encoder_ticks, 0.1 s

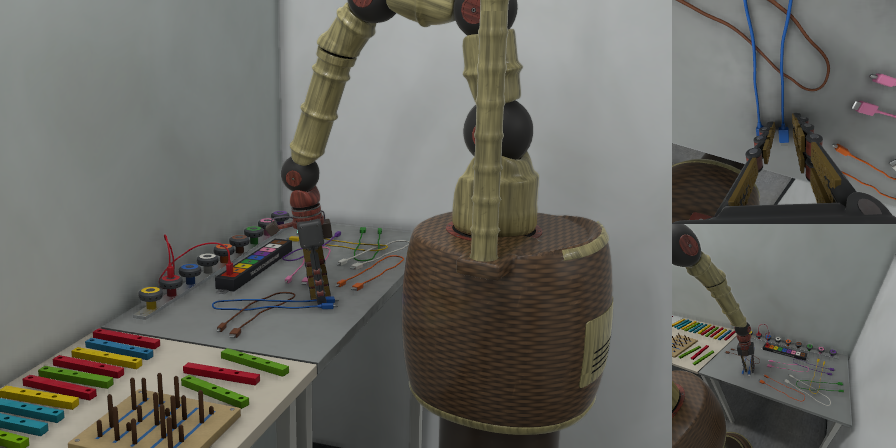R joints -1 9 65 86 -12 27 155, 443 -17 23, -11 -10 -99, 60 -80 1, 29. Torso joints 299. Base. Camera -596 1581 734, 51 -81 -28, -85 -53 0
2034,2149,2785,3031,1910,2352,3816,29,299,0,0,2048

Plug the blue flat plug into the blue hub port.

2034,2154,2785,3029,1914,2353,3812,0,298,0,0,2048
